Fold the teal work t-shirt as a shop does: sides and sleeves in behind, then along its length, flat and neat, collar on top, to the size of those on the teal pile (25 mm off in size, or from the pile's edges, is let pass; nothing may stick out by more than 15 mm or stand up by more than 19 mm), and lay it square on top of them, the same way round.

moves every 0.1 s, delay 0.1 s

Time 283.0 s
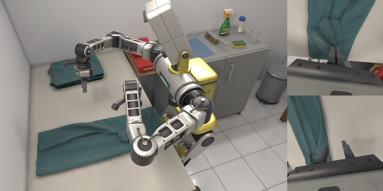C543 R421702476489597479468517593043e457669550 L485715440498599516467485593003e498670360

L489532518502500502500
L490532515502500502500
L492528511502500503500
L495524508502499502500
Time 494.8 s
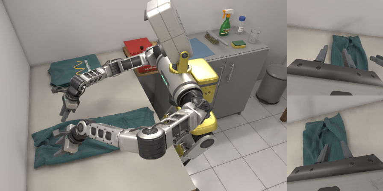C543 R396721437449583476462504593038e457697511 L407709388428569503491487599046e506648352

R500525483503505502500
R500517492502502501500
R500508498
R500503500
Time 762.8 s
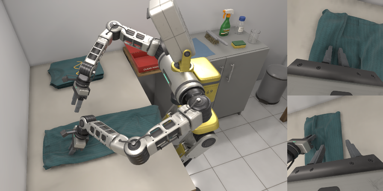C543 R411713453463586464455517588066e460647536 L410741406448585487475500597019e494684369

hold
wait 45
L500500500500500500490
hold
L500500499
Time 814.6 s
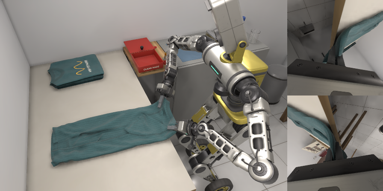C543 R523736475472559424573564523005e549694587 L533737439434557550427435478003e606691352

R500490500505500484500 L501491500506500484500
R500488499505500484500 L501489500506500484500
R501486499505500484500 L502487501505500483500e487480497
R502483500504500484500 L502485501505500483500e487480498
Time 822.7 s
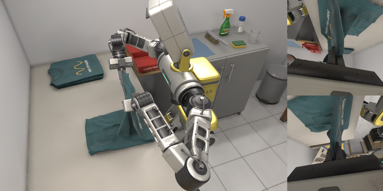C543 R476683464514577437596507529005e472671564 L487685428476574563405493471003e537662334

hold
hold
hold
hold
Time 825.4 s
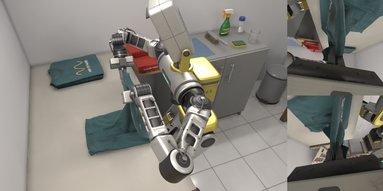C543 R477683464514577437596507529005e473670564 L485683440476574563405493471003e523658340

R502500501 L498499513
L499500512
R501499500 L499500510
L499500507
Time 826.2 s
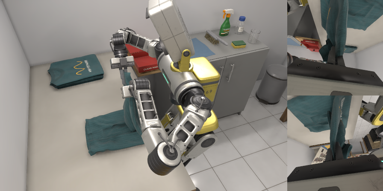C543 R478683464514577437596507529005e473670564 L484683447475574563405493471003e516657344

hold
hold
hold
R500500501
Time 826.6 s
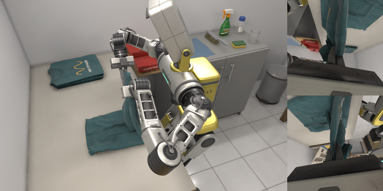C543 R478682464514577437596507529005e473670564 L484683447476574563405493471003e516657344

hold
hold
hold
hold
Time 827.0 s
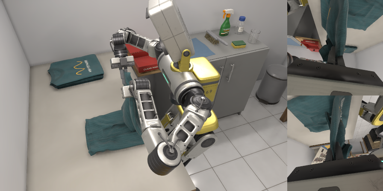C543 R478682465514577437596507529005e473670565 L484683447476574563405493471003e516657344

hold
hold
hold
hold
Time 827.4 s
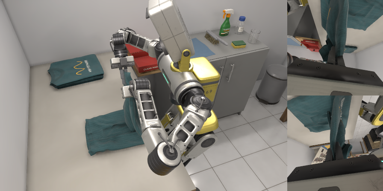C543 R478683465514577437596507529005e473670565 L484683447476574563405493471003e516657344

hold
hold
hold
hold
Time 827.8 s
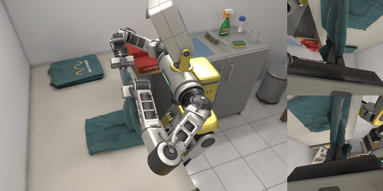C543 R478683465514577437596507529005e473670565 L484683447476574563405493471003e516657344

R501499500 L501498500
R502498501 L503496500
R503496502 L504494500
R504494502 L505492500e503492500
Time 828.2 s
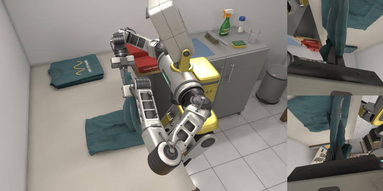C543 R479682465514577437596507529005e473670565 L486681447476574563405493471003e516656344

R504493502 L505491500
R504493502 L505491500
R503495502 L504493500
R502497501 L502495501
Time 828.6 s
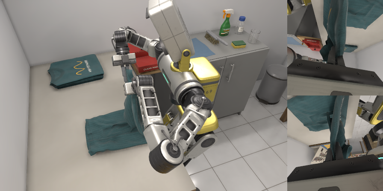C543 R480679466513577437596507529005e473669565 L488678447475574563405493471003e517653344

hold
hold
hold
hold
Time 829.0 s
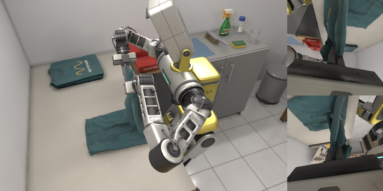C543 R480679466514577437596507529005e473668565 L488677447475574563405493471003e517653344

hold
hold
hold
hold
hold
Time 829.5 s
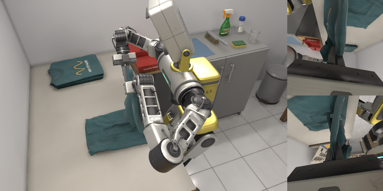C543 R480679466514577437596507529005e473668565 L488677447476574563405493471003e517653344

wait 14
R502500501500500499500 L502500500500500499500
R504500501501500498500 L504500501501500498500
R506500502501500496500 L507500501502500496500
R509500503502500494500 L510501502502500494500
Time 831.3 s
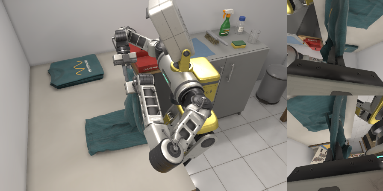C543 R482679466516577438596503529005e473668565 L489677447478574564404497471003e517653344

R513500504503500492500 L514501503502500492500
R515499504503500491500 L516501504503500490500
R516499504503500490500 L517501504504500489500
R516500504503500489500 L518501504503500490500
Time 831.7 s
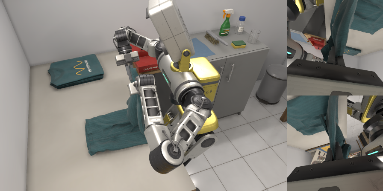C543 R488678468526577441595489528005e473668565 L496678449488574567405511471003e517654343

R516500505503500489500 L518501504503501490500
R515500505503500490500 L517501504503501490500
R513500504503499492500 L514501503503500491500
R511500503502499493500 L511501502502500493500
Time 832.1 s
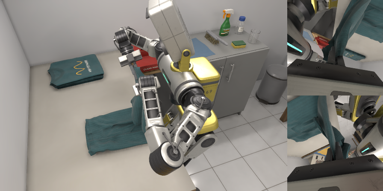C543 R495678470538574445592474528005e474669565 L503678450499572570408526472003e517656343

R507500502502500495500 L508501502502500495500
R504500501501500497500 L505501501501500497500
L502500500
hold
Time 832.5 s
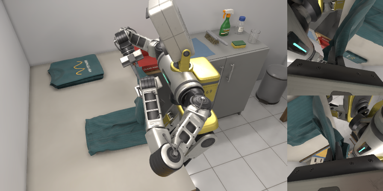C543 R497678470541573446591469528005e474670565 L506679451502571571409531472003e517657343

hold
hold
hold
hold
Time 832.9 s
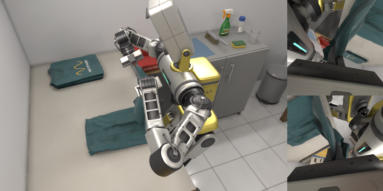C543 R497678470541573446591469528005e474670565 L506678451502571571409530472003e517657343

hold
hold
hold
hold
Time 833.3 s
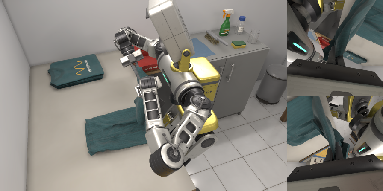C543 R497678470541573446591469528005e474670565 L506678451502571571409530472003e517657343

hold
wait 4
R500501500 L500501500
R500503500 L500503500e502498499
R500505500 L500506500
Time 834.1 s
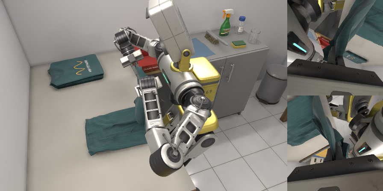C543 R497679470541573446591469528005e474670565 L506679451502571571409531472003e518656343

R500507500 L499508500
R498510500500500501500 L498511499500500501500
R496512499500500502500 L496513498
R493512498499500503500 L493514497499500502500
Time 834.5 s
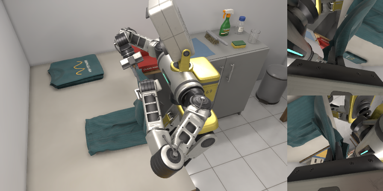C543 R496683470540574446591470528005e475671566 L505684450501571571409529472003e518659342

R490510497498500504500 L489513497499500503500
R487508497498501504500 L486510496499500505500
R486505496499501505500 L485508494498500505500
R486503496499500505500 L484505494498500505500
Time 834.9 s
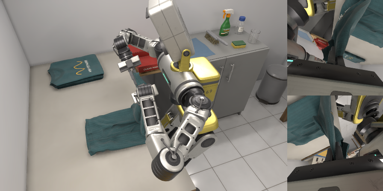C543 R491687469535575444593477528005e475673566 L499689448497572569407523472003e519662341

R485503496499500505500 L484504494498499505500
R484502496498500505500e499498499 L484503495498499505500
R485501495498500505500 L483502495498500505500
R485501495498500505500 L483502494498500505500
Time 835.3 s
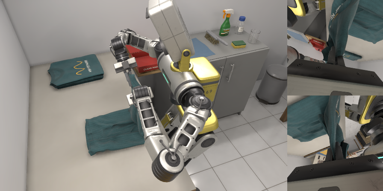C543 R484688467530576442595485529005e474673566 L492690446491574567405515471003e518662342

R485501496499500505500 L484502494499500506500e503497499
R486501496499500505500 L484501495499500506500e502497499
R487501496498500505500 L485501495498500505500
R489501497499500504500 L487501496498500504500
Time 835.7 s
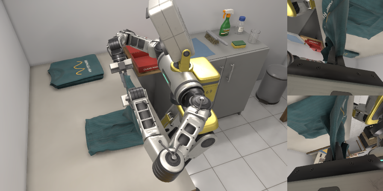C543 R478688465524577440595493529005e473673564 L485691444485574566405507471003e519662341

R490500498499500503500 L490501497499500503500
R494500498 L494500497
R497500499 L496500498500500501500
R498500499500501501500
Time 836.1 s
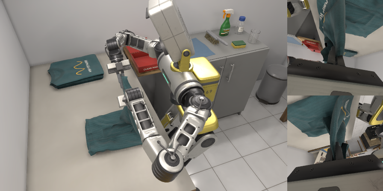C543 R475688464522577440596495529005e472674564 L481691443483574565404504471003e519662341

hold
hold
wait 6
R500500501 L500500501
L500500502
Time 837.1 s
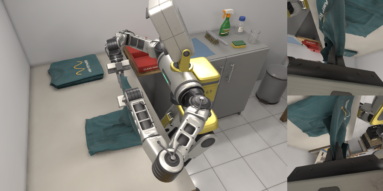C543 R475689464521577440596496528005e472673564 L481691443483574565404504471003e518662342

R500501502 L500499504
R500501503 L500499505
R499502503 L499500507
R499504502 L499500508
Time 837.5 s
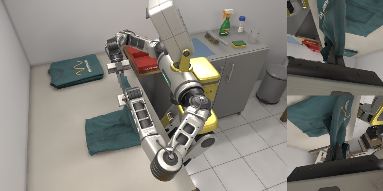C543 R475689465521577440596496528005e473674565 L481691444483574565404503471003e516662343

R498505501 L499501508
R498505501 L499502508
R498505500 L498504506
R499505500 L497506504
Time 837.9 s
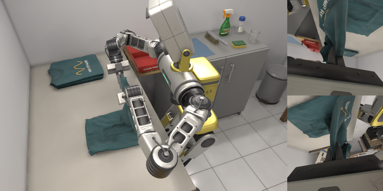C543 R474691466521577440596496528005e474675565 L481691448483574565404503471003e513662345

R499504500 L497507502
R498505500 L498508501
R498505499 L498508500
R498504499 L497508500
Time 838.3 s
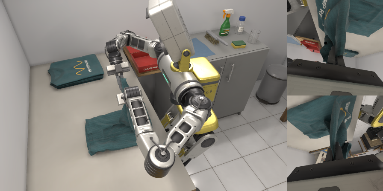C543 R473693466521577440596496528005e474675565 L480695449483574565404504471003e512664345

R498504499 L497507499
R498503499 L498505499
R499502500 L499503499
L500502500
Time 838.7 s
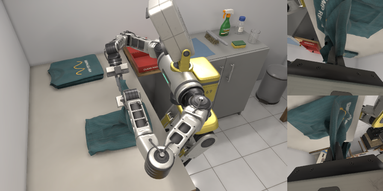C543 R472695465521577440596496528005e474676565 L479697449483574565404503471003e512665345

L500501500
hold
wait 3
R499500499 L500500499
L500500497
